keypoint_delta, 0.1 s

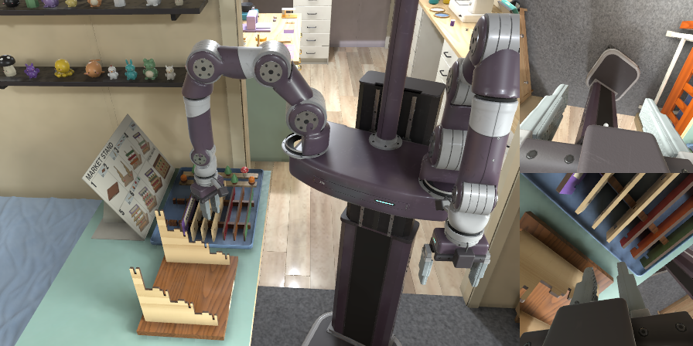R -186 901 1046, 0 100 0, 66 0 75, 29. L 376 741 626, 0 100 0, -100 0 9, 94. Base. Camera 1054, -2 59 81, 100 4 0

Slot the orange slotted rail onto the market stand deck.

R513506523496500506506500495 L501500500 B500500500
